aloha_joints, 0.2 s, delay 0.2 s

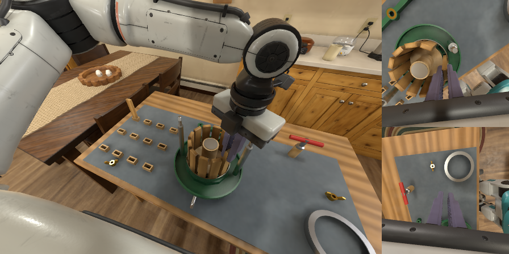R joints 148 62 -124 107 -61 101 -29, 380 -330 313, 0 0 -100, -93 36 0, 12. L joints 114 11 -98 101 113 -82 -129, 368 -16 207, 0 0 -100, -59 -81 0, 10. Torso joints 370. Base. Head 17 46. Camera 147 24 521, 67 21 -72, 29 -96 0
[1.993, 0.191, -1.718, 1.765, 1.967, -1.436, -2.256, 0.08, 2.579, 1.075, -2.162, 1.868, -1.060, 1.762, -0.504, 0.09, 0.370, 0.000, 0.000, 0.000, 0.299, 0.800]

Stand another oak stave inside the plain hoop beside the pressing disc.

[1.983, 0.192, -1.724, 1.767, 1.955, -1.429, -2.255, 0.00, 2.579, 1.075, -2.162, 1.867, -1.060, 1.762, -0.504, 0.09, 0.370, 0.000, 0.000, 0.000, 0.299, 0.800]
